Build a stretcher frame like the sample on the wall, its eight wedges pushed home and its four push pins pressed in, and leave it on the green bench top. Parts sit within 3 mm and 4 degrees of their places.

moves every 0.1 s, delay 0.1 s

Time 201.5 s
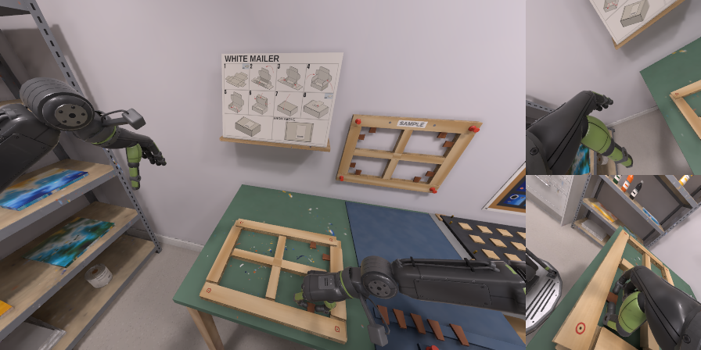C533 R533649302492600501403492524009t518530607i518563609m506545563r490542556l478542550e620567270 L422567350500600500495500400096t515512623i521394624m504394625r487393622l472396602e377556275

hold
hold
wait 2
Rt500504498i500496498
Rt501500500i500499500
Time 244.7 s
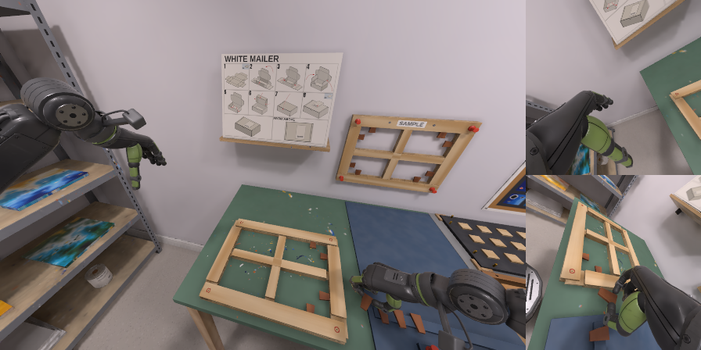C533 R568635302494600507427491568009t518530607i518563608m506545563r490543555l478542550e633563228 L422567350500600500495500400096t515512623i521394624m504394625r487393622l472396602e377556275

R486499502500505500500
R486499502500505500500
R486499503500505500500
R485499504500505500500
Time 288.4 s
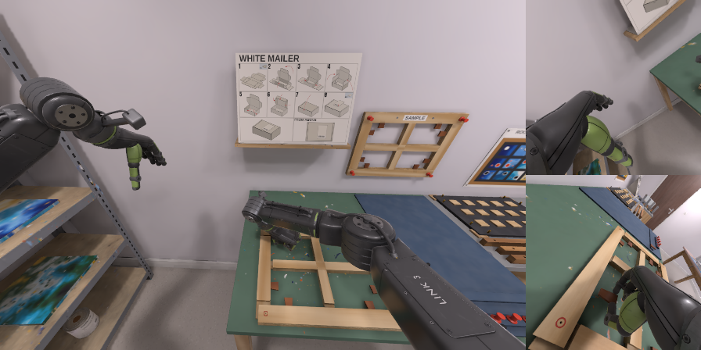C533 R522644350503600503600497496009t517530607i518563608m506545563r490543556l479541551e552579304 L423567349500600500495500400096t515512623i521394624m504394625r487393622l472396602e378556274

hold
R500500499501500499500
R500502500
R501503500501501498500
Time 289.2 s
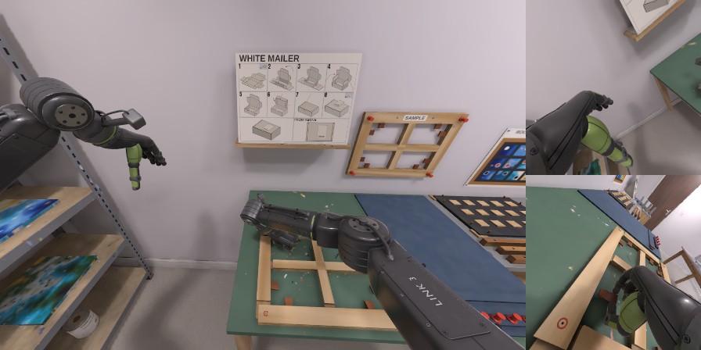C533 R522646351506600505600494495009t517530607i518563608m506545563r490543556l479541551e551581304 L423567349500600500495500400096t515512623i521394624m504394625r487393622l472396602e378556274

R500504502
R500502502
R501500502
R501499502
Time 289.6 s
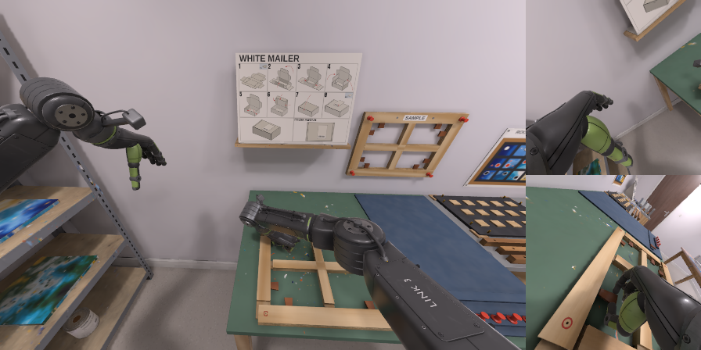C533 R522648352508600506600492495009t517530607i518563608m506545563r490543556l479541551e548582303 L423567349500600500495500400096t515512623i521394624m504394625r487393622l472396602e378556274

R501499501
R501499501
Rt501507497i501491496
R501500501
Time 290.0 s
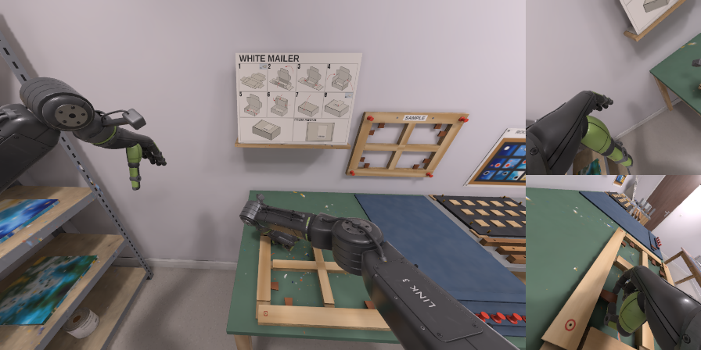C533 R522648353508600506600492495009t517530607i518563608m506545563r490543556l479541551e548582303 L423567349500600500495500400096t515512623i521394624m504394625r487393622l472396602e378556274

R501500501
R501499501
R501499501
hold
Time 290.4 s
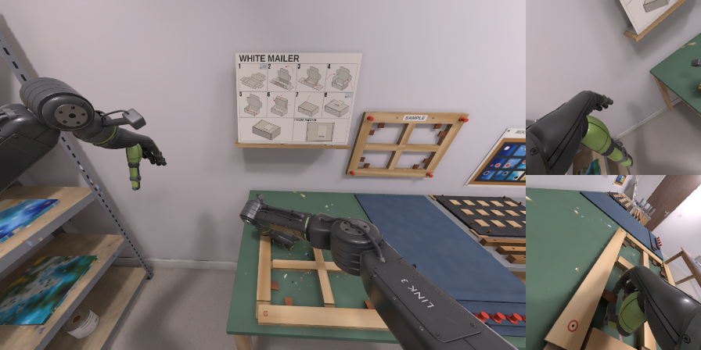C533 R522648354508600506600492495009t517530607i518563608m506545563r490543556l479541551e547582303 L423567349500600500495500400096t515512623i521394624m504394625r487393622l472396602e378556274

hold
hold
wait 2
R501498501
R501498503500499501500
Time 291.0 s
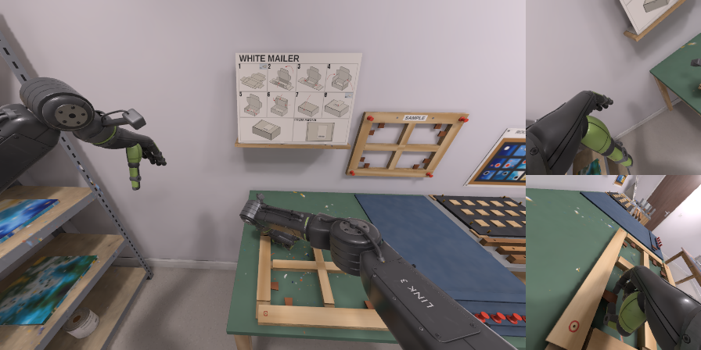C533 R522648354508600506600492495009t517530607i518563608m506545563r490543556l479541551e546582303 L423567349500600500495500400096t515512623i521394624m504394625r487393622l472396602e378556274

R500498503
R501498503500499500500e495504499
R501499503
R501499503
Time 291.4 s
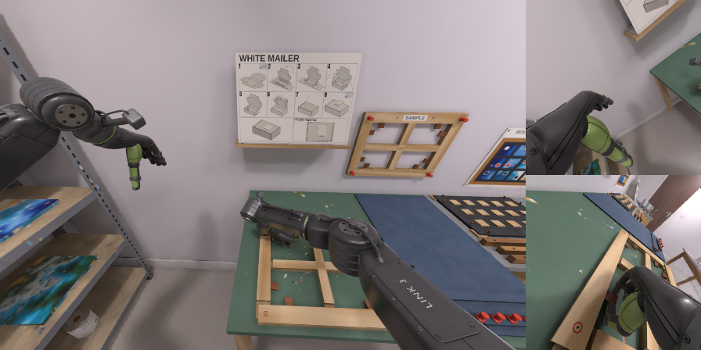C533 R522648356508600505600493497009t517530607i518563608m506545563r490543556l479541551e546582303 L423567349500600500495500400096t515512623i521394624m504394625r487393622l472396602e378556274

hold
hold
hold
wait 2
R501499500
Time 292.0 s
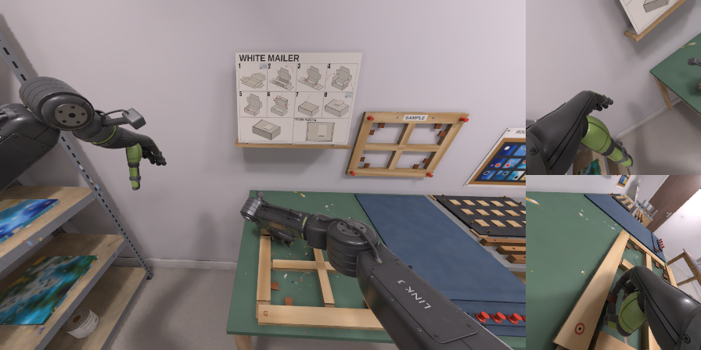C533 R522648357508600506600493497009t517530607i518563608m506545563r490543556l479541551e545582303 L423567349500600500495500400096t515512623i521394624m504394625r487393622l472396602e378556274

hold
R501499500
hold
hold
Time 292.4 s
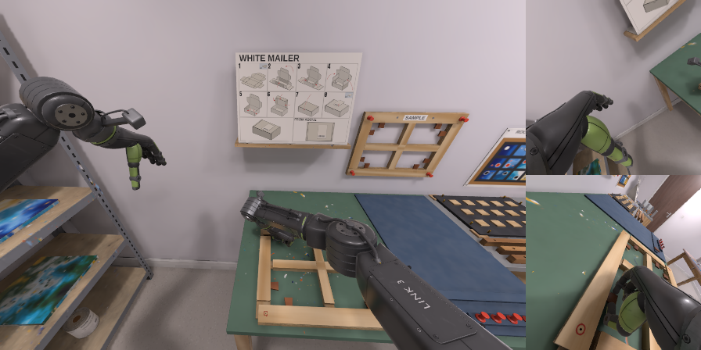C533 R522648357508600506600493497009t517530607i518563608m506545563r490543556l479541551e544582303 L423567349500600500495500400096t515512623i521394624m504394625r487393622l472396602e378556274

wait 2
Rt501504498i501496498
Rt501500500i500499500
Rt500498500i500502500
Rt499497500i499503500
Ri500503500
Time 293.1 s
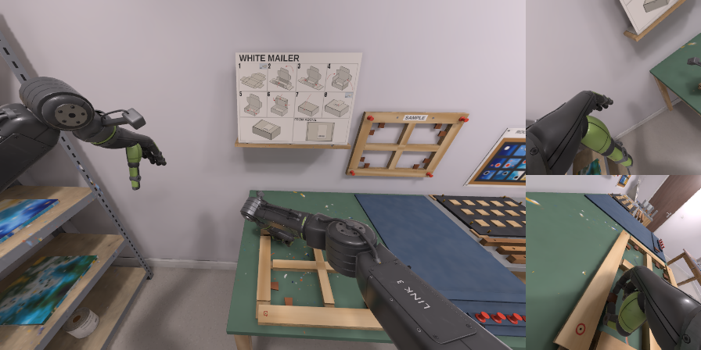C533 R522648357508600506600493497010t518529607i518563608m506545563r490543556l479541551e544582303 L423567349500600500495500400096t515512623i521394624m504394625r487393622l472396602e378556274

Rt500500499m500499505r500498503l500500503
Rm500498507r500497504l500499503
Rm500498507r500498507l501498506
R501496499m500500506r500500504l500498504
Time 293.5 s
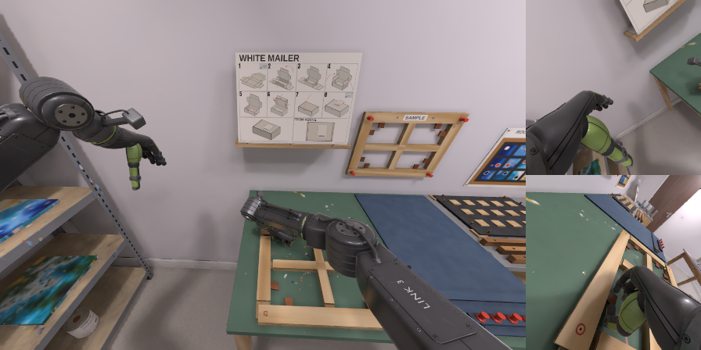C533 R522648357508600506600493497012t517528606i518566608m506544567r490541558l478541553e544582303 L423567349500600500495500400096t515512623i521394624m504394625r487393622l472396602e378556274

R501491499m500500505r500500503l500500503
R501487499r500500502l500500502
R501486499r500499503
R501490498r500500502
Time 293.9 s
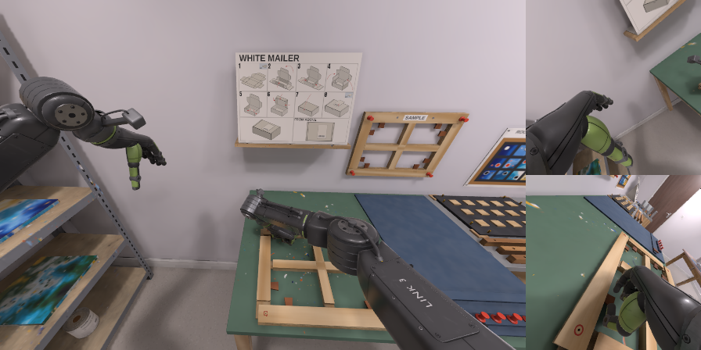C533 R522645357508600506600493497011t517528606i518566608m506543574r490541563l478540558e545581303 L423567349500600500495500400096t515512623i521394624m504394625r487393622l472396602e378556274

R501495498i500500499r500500502l501500501
hold
Rl500500501
hold
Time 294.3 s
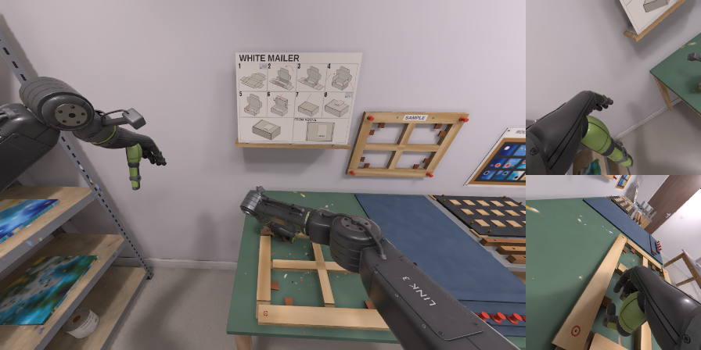C533 R522642357508600506600493497011t517528606i518566607m506543574r490540566l479539560e546580304 L423567349500600500495500400096t515512623i521394624m504394625r487393622l472396602e378556274

hold
R501489499t500498500i500502500
R503481498500498500500
R511482495500492500500
R520489491499485500500
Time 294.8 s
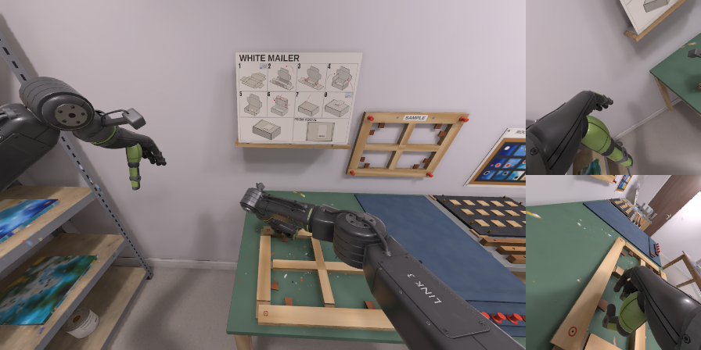C533 R523637357507600506600493499014t517526606i518567607m506543574r490540566l478539560e548578304 L423567349500600500495500400096t515512623i521394624m504394625r487393622l472396602e378556274

R526493489499479501500
R530495487499475501500e554489496
R532497485499473501500e557486491
R533498484499472501500
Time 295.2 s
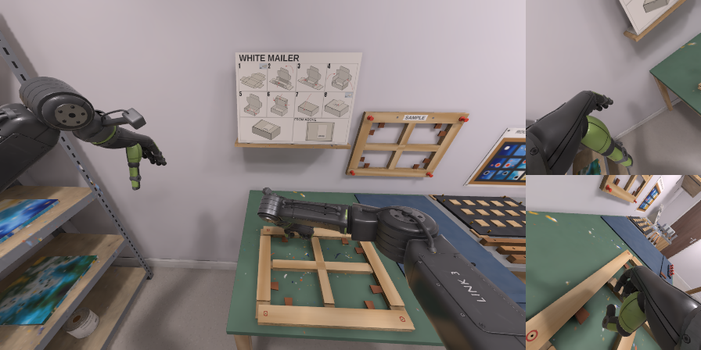C533 R534635352505600507595493532014t517526606i518568607m506543574r490540566l478539560e569574304 L423567349500600500495500400096t515512623i521394624m504394625r487393622l472396602e377556274

R535499483499470501500
R536499483499469501500
R535499483499469501500
R535499484499469500500e551486464
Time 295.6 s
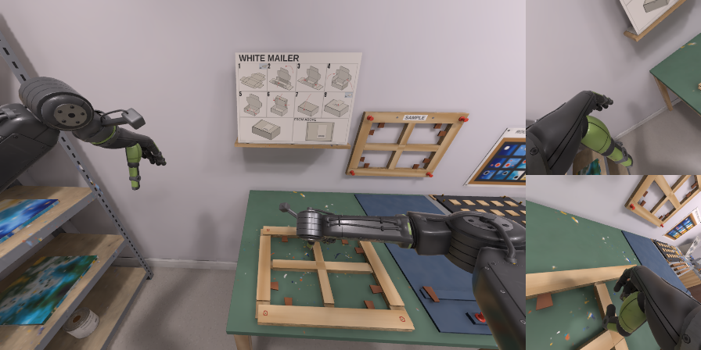C533 R549635345501600506571495571014t517526606i518568607m506543574r490540566l478539560e594569295 L422567349500600500495500400096t515512623i521394624m504394625r487393622l472396602e377556274

R535499484499470500500
R535498484499470500500
R533499484499471500500
R531499486499473500500
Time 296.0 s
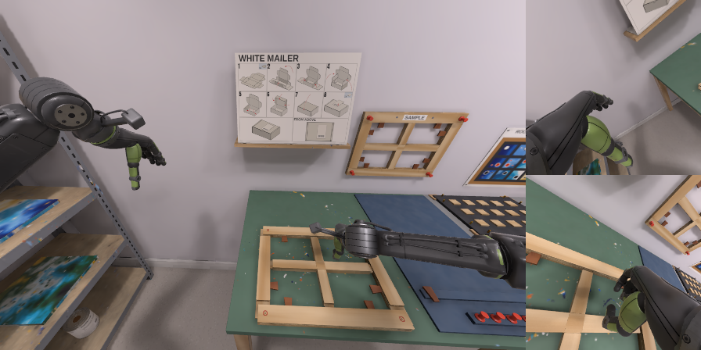C533 R563635339499600505532496595014t517526606i518568607m506543574r490540566l478539560e616564277 L422567350500600500495500400096t515512623i521394624m504394625r487393622l472396602e377556275

R527499488499477500500
R523499489499480500500
R520499491499482500500
R519499492499483500500
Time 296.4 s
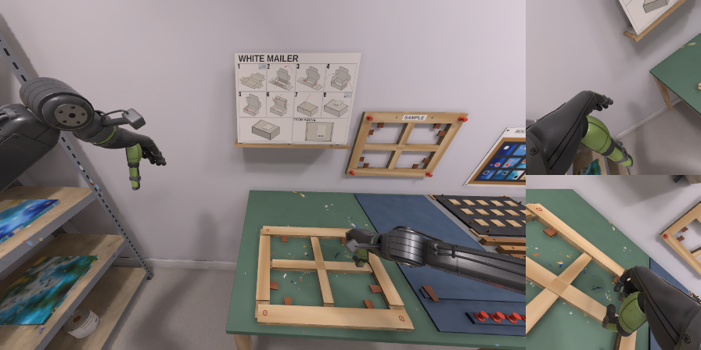C533 R574635334498600503499497600014t517526606i518568607m506543574r490540566l478539560e627562259 L422567350500600500495500400096t515512623i521394624m504394625r487393622l472396602e377556275

R517499492500485500500
R515499493500487500500
R514499493499488500500e504495487 Le500501500
R513499493500488500500e503496488
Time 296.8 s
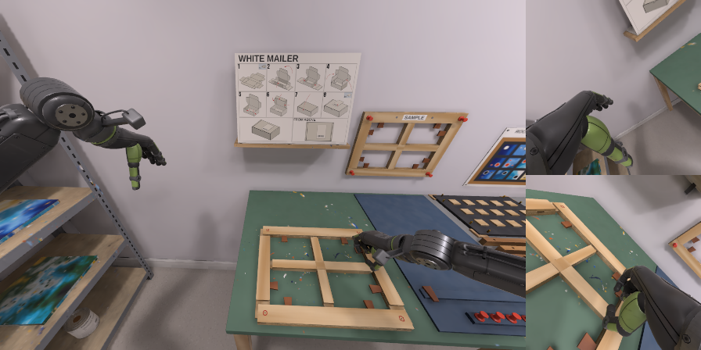C533 R581635330498600501477498597014t517526606i518568607m506543574r490540566l478539560e630561249 L422567350500600500495500400096t515512623i521394624m504394625r487393622l472396602e377556275

R512499494500488500500e503498489
R512500494500489499500e502499491 Le501499500
R511499494500490499500
R510499494500491500500
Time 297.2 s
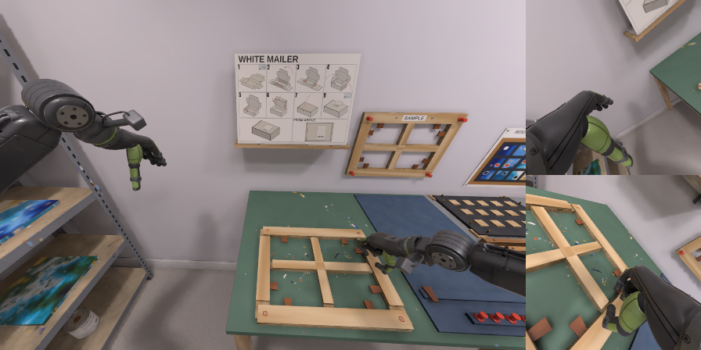C533 R587635328498600501462498592014t517526606i518568607m506543574r490540566l478539560e631560244 L422567350500600500495500400096t515512623i521394624m504394625r487393622l472396602e377556275

R510498494500491500500
R509499495500491500500
R509499495500491500500
R511499494500490499500
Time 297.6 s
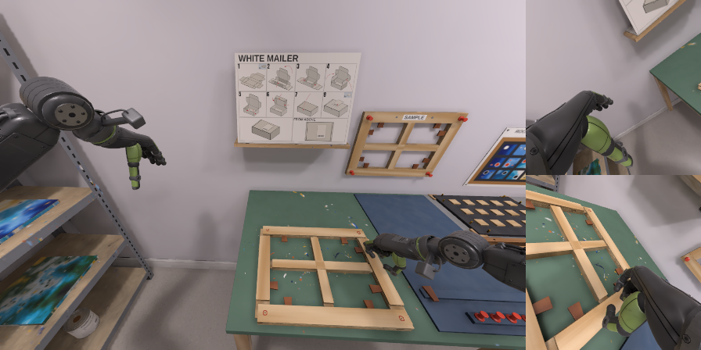C533 R591635326498600501450498586014t517526606i518568607m506543574r490540566l478539560e632560241 L422567350500600500495500400096t515512623i521394624m504394625r487393622l472396602e377556275

R513499493499488499500
R514499493499487500500
R515499493500486500500
R516499492501485499500
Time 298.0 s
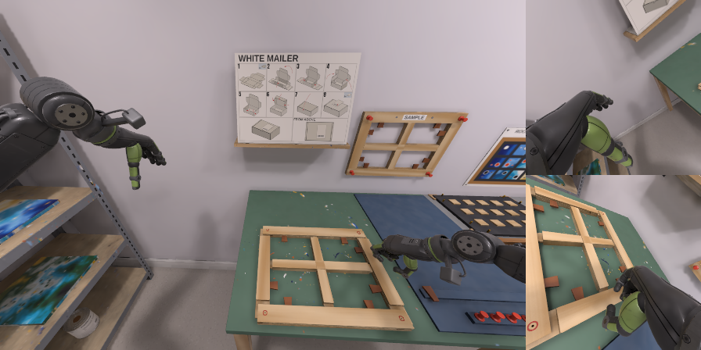C533 R597635323499600500435499576014t517526606i518568607m506543574r490540566l478539560e632561239 L422567350500600500495500400096t515512623i521394624m504394625r487393622l472396602e377556275

R518499491500483499500
R521499490500481500500
R523499489500479500500
R524499488500478499500
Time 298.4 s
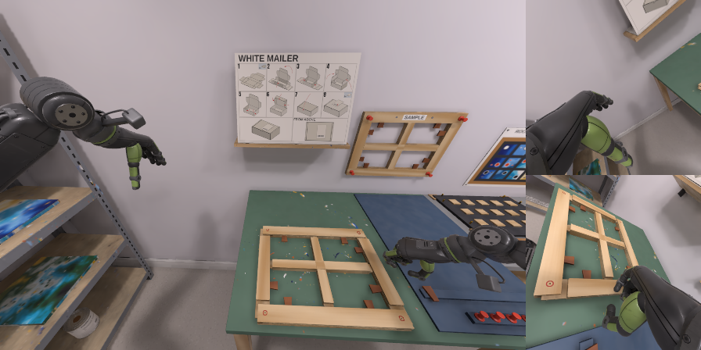C533 R605635320499600500418500557014t517526606i518568607m506543574r490540566l478539560e632561239 L422567350500600500495500400096t515512623i521394624m504394625r487393622l472396602e377556275

R527499487500475499500
R529500486501473500500
R529503486501474500500e497499518
R525507488500477499500
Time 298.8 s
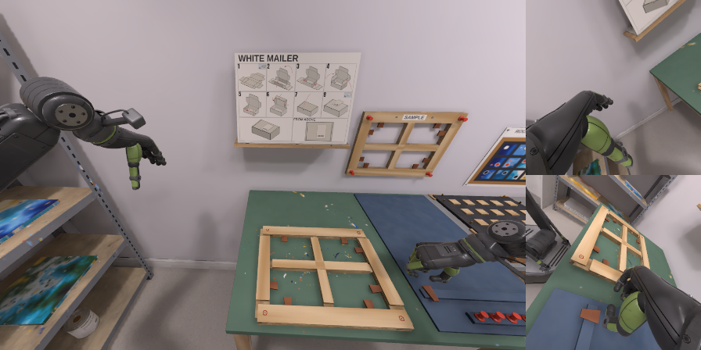C533 R617635314500600500403500523014t517526606i518568607m506543574r490540566l478539560e631562243 L422567350500600500495500400096t515512623i521394624m504394625r487393622l472396602e377556275

R514512493500486499500
R504516497500495499500
R500510499
hold
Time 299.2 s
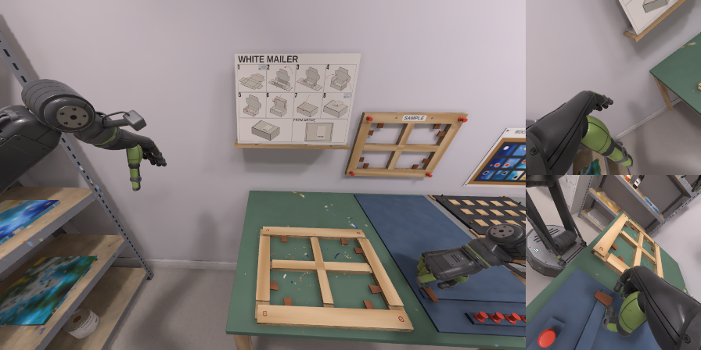C533 R623642311501600500400501505014t517526606i518568607m506543574r490540566l478539560e630563248 L422568350500600500495500400096t515512623i521394624m504394625r487393622l472396602e377556274

R500499499
hold
hold
hold
R499499499
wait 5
R498499499
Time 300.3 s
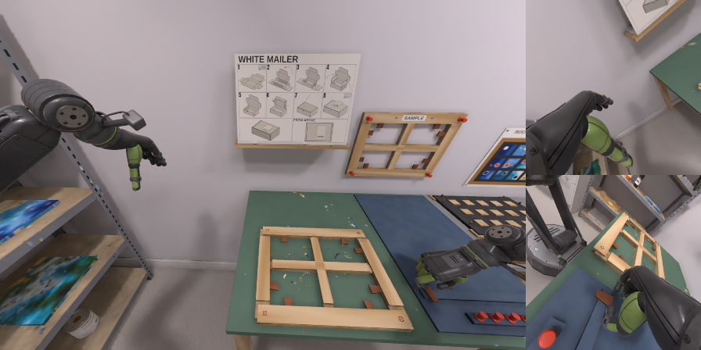C533 R623642311501600501400501506014t517526606i518568607m506543574r490540566l478539560e630564249 L422567350500600500495500400096t515512623i521394624m504394625r487393622l472396602e377556275

hold
hold
hold
R500502499500500502500
R500505499501500504500
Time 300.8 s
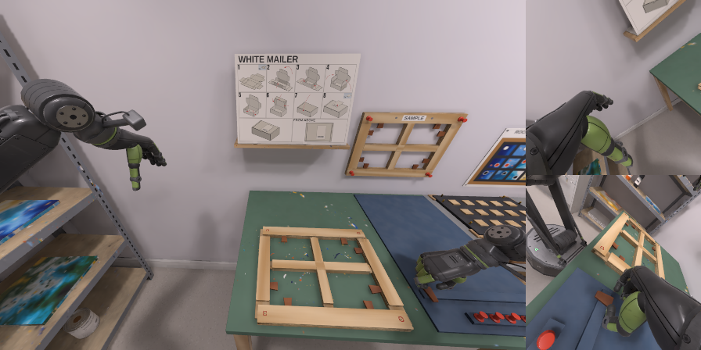C533 R622642311501600501400501506014t517526606i518568607m506543574r490540566l478539560e630564249 L422567350500600500495500400096t515512623i521394624m504394625r487393622l472396602e377556275

R500506500501500504500
R500506499
R500505499500500501500
R500504499
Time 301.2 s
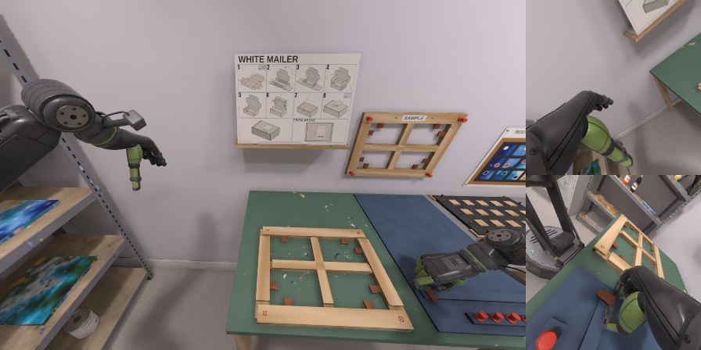C533 R623645311497600501400496505014t517526606i518568607m506543574r490540566l478539560e629565250 L422567350500600500495500400096t515512623i521394624m504394625r487393622l472396602e377556274

hold
R499500499
R499499499
hold
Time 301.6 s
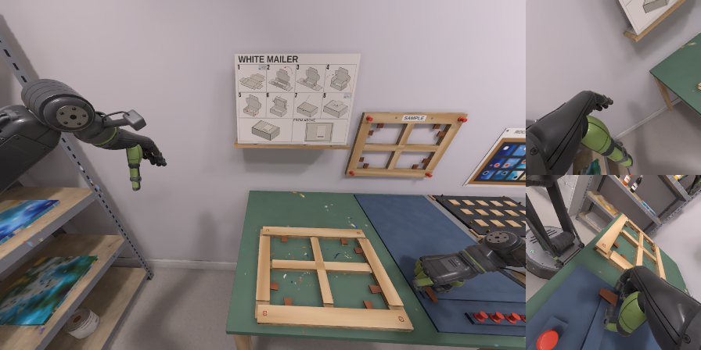C533 R623646311496600501400496506014t517526606i518568607m506543574r490540566l478539560e629566251 L422567350500600500495500400096t515512623i521394624m504394625r487393622l472396602e377556274

Rt500505500i500495500
hold
hold
Rt500502500i500495500
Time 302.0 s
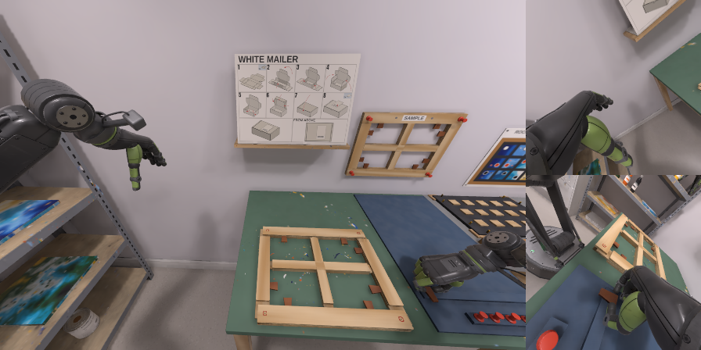C533 R623646311496600501400496506008t517530606i518564608m506543574r490540566l478539560e629566251 L422567350500600500495500400096t515512623i521394624m504394625r487393622l472396602e377556274

Rt500498500i500499500
Rt500501499i501496498m500500498r500500498l501500498
Rt500505497i501494496m500500497r500500497
Rt501508497i502492497m500500497l501500497
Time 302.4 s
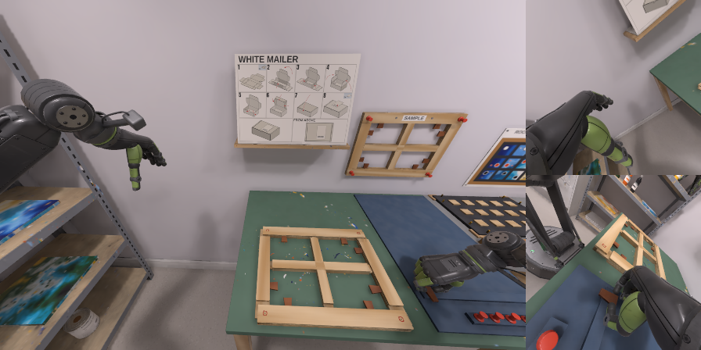C533 R623646311496600501400496506009t517529606i518562607m507543573r490540565l479539559e629566251 L422567350500600500495500400096t515512623i521394624m504394625r487393622l472396602e377556275

Rm500500497r500500497
Rm500500497r500500497l501500497
Ri501491496m500500497r500500497
Rm500500497r500500497l500500498
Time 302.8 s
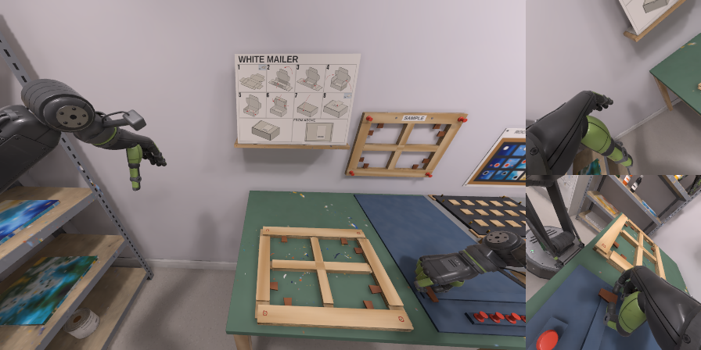C533 R623646312496600501400496506008t518530607i519562608m507543569r490540561l479539556e629566251 L422568350500600500495500400096t515512623i521394624m504394625r487393622l472396602e377556275

Rm500500497r500500497l500500498
hold
Rm500500497r500501498l500501498
R500498499
R500490499
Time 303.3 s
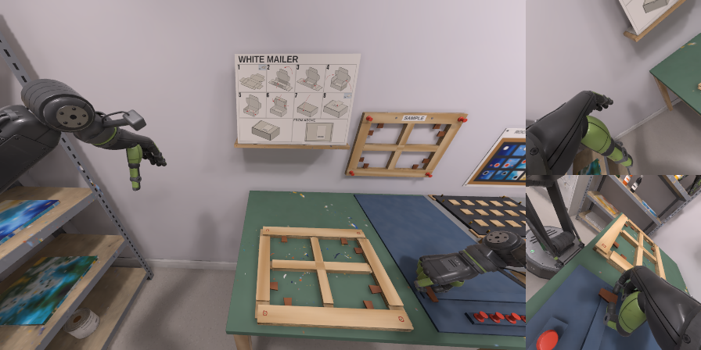C533 R623646312496600501400496506008t518530607i518563608m507543565r491540558l479540553e629566251 L422567350500600500495500400096t515512623i521394624m504394625r487393622l472396602e377556275

R498480500m500501499r499501499l500501499
R491475502500504500500
R481475505500508500500
R468483510500513500500m500501499r500501499l500501499
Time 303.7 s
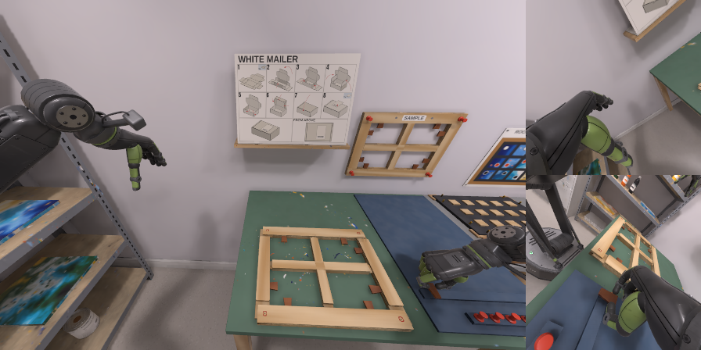C533 R621640312496600501400496508008t518530607i518562608m507544563r490541557l479541552e630564248 L422567350500600500495500400096t515512623i521394624m504394625r487393622l472396602e376556274

R458492513499517500500e502494492 Le501500500
R454497515499519500500
R454498515500519500500
R458499513501518500500
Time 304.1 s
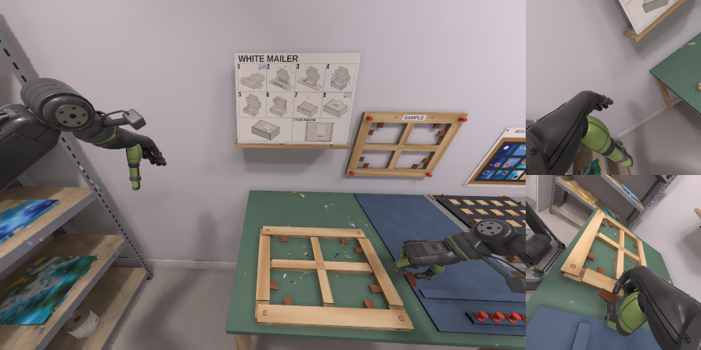C533 R605635318497600501405496531009t518530607i518562608m507545563r490542556l478542551e631561244 L422567350500600500495500400096t515512623i521394624m504394625r487393622l472396602e377555275

R462499512500517500500
R465499510500515500500
R467499510500514500500e497495511
R472499508500512500500e498495512 Le501502501
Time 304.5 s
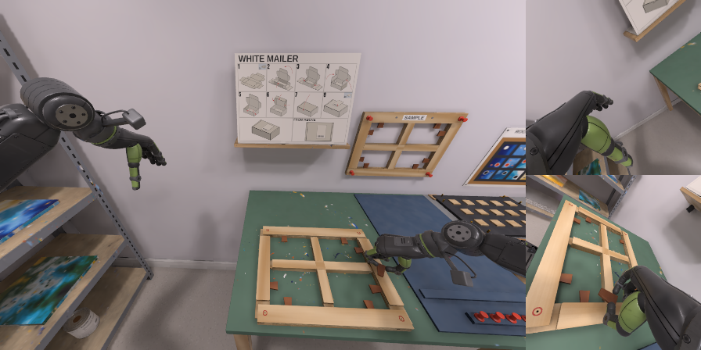C533 R588635324497600502416497553009t518530607i518562608m507545563r490542556l478542551e631561246 L422567350500600500495500400096t515512623i521394624m504394625r487393622l472396602e377555275

R476499507500511500500
R477500506500510500500
R477498507500510501500
R479499506500509501500
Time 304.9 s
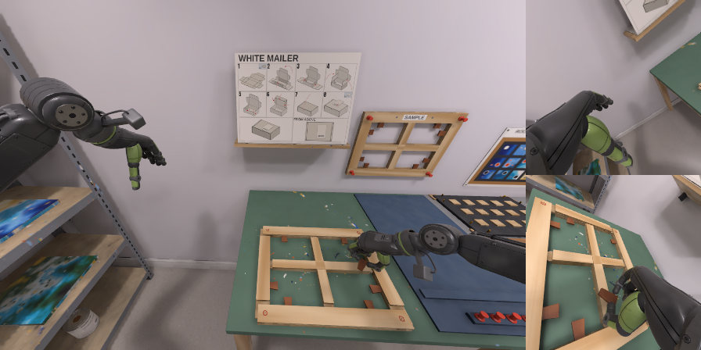C533 R577635327498600502426497567009t518530607i518562608m507545563r490542556l478542551e629559251 L422567350500600500495500400096t515512623i521394624m504394625r487393622l472396602e377556275

R482499505500508500500e497501510
R483499505500507500500e498505508
R484499505500507500500e496502511
R483499505501508500500
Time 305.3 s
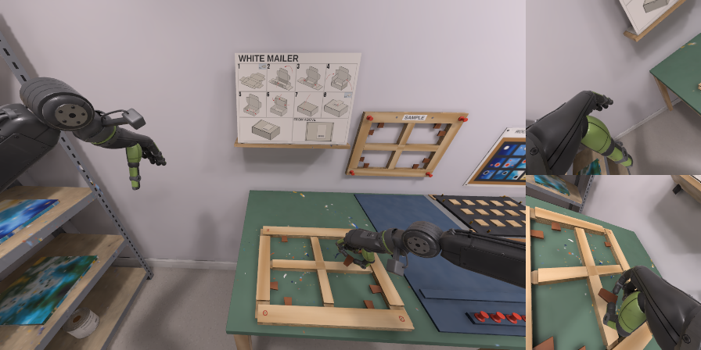C533 R569635330497600502434496575009t518530607i518562608m507545563r490542556l478542551e628559256 L422567350500600500495500400096t515512623i521394624m504394625r487393622l472396602e377556275

R483499505501508500500
R481500505500508500500
R479499506500509500500
R478499507500510500500
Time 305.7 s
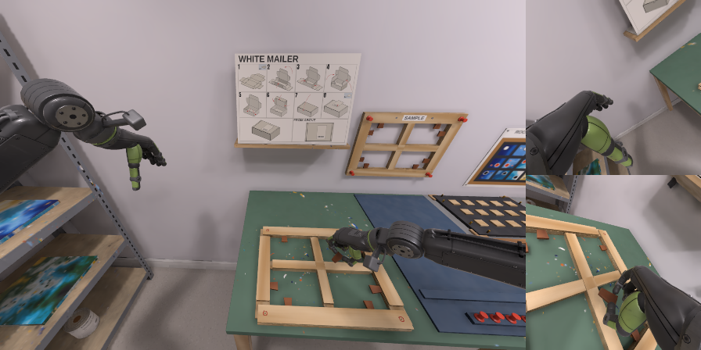C533 R561635333497600503443496582009t518530607i518562608m507545562r490542556l478542551e625559262 L422567350500600500495500400096t515512623i521394624m504394625r487393622l472396602e377556275

R477499507500510500500
R475499508500511501500
R472498509500513501500e481506527
R467498510500514500500
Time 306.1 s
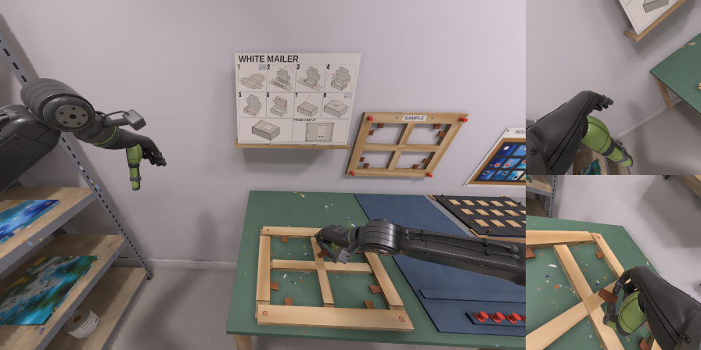C533 R551635337497600503456496590009t518530607i518562608m507545562r490542556l478542551e620562270 L422567350500600500495500400096t515512623i521394624m504394625r487393622l472396602e377556274

R464499511500515500500
R460499513500518500500
R456500515500520500500e456510539
R455501514500519501500e450509537
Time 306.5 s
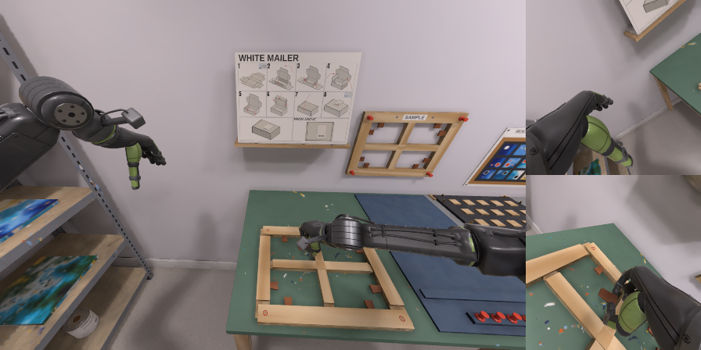C533 R535635342498600503478497598009t518530607i518562608m507545562r490542556l478542551e608565285 L422567350500600500495500400096t515512623i521394624m504394625r487393622l472396602e377556275

R459503512500517501500
R473510508500512500500
R487516503500506500500
R497517500501502500500
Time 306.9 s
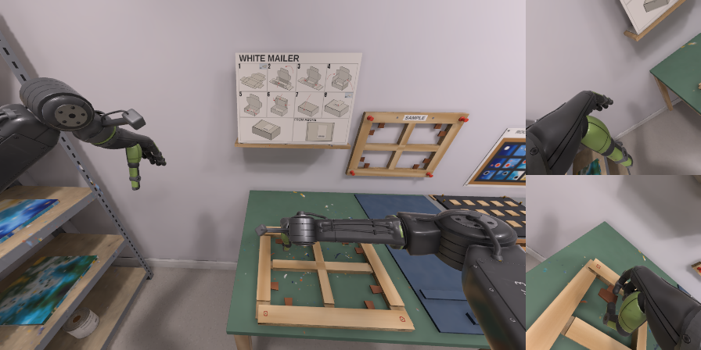C533 R519638348498600503503497600009t518530607i518562608m507545562r490542556l478542551e590570297 L422567349500600500495500400096t515512623i521394624m504394625r487393622l472396602e378556274

R501515499
R501509499
hold
hold
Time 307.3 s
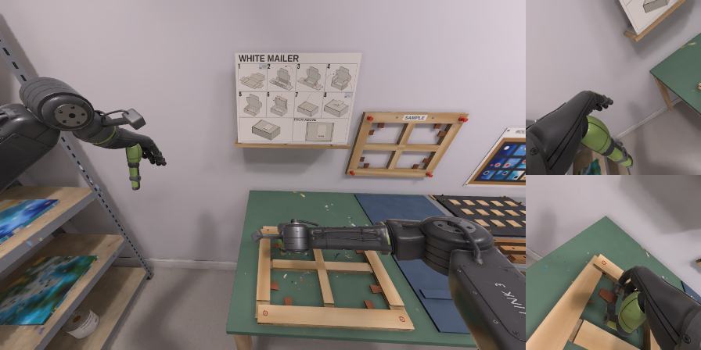C533 R517644348498600504504497600009t518530607i518562608m507545562r490542556l478542551e587575298 L422567349500600500495500400096t515512623i521394624m504394625r487393622l472396602e377556274

R501499499
hold
hold
hold
hold
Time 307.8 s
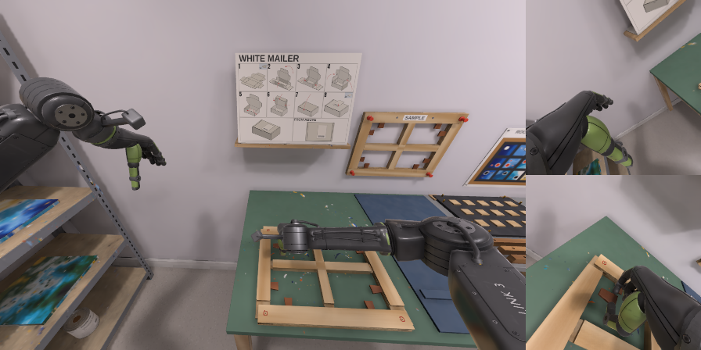C533 R517644348498600504504496600009t518530607i518562608m507545562r490542556l478542551e587575298 L422567349500600500495500400096t515512623i521394624m504394625r487393622l472396602e377556274

hold
R502499499
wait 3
R500502499
R499506499500499500500
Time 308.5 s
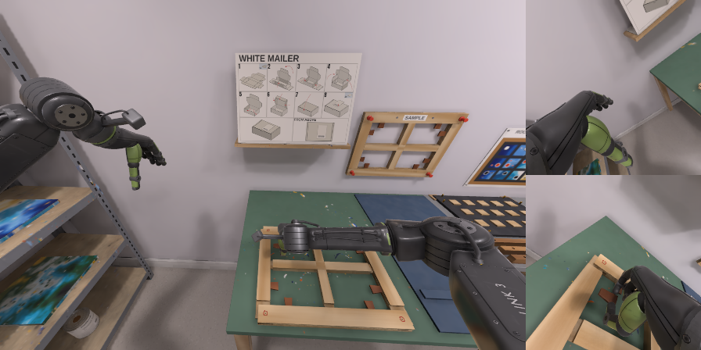C533 R518644348498600504504496600009t518530607i518562608m507545562r490542556l478542551e587575298 L422567349500600500495500400096t515512623i521394624m504394625r487393622l472396602e377556274

R498507499
R497506500501499500500
R497503500e494499503
R498501499e495497503
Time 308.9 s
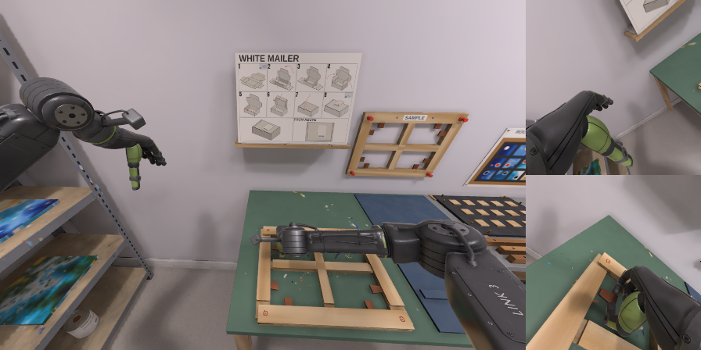C533 R516648348498600504503496600009t518530607i518562608m507545562r490542556l478542551e586577298 L422567349500600500495500400096t515512623i521394624m504394625r487393622l472396602e377556274

R498499499500500500500e497501501
Re497501501
R499499499
R499500500
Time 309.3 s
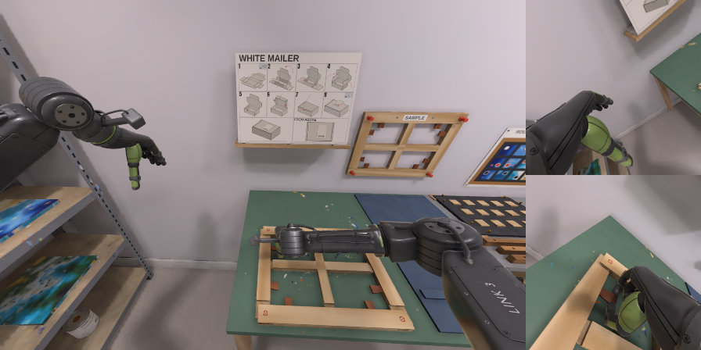C533 R515648348499600504503496600009t518530607i518562608m507545562r490542556l478542551e585576298 L422567349500600500495500400096t515512623i521394624m504394625r487393622l472396602e377556274

R499500499
R499500499
R498499499
R498498499
